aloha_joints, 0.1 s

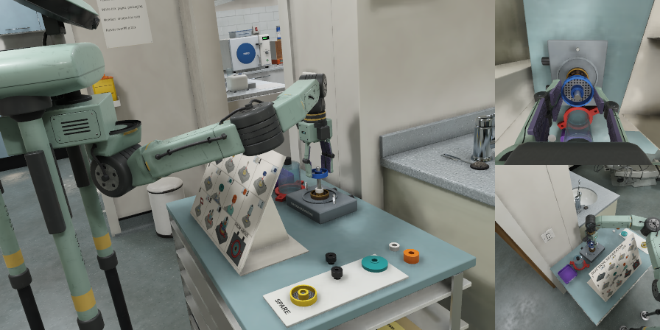R joints 34 103 -87 90 -76 93 -50, 761 118 132, 0 0 -100, -96 -29 0, 54. Torso joints 607. Base. Camera 383 -971 547, 14 94 -32, 97 -19 -12
[0.587, 1.805, -1.519, 1.567, -1.333, 1.622, -0.868, 0.45, 0.607, 0.000, 0.000, 0.000]

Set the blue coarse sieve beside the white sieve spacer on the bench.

[0.579, 1.855, -1.475, 1.523, -1.288, 1.677, -0.889, 0.38, 0.607, 0.000, 0.000, 0.000]
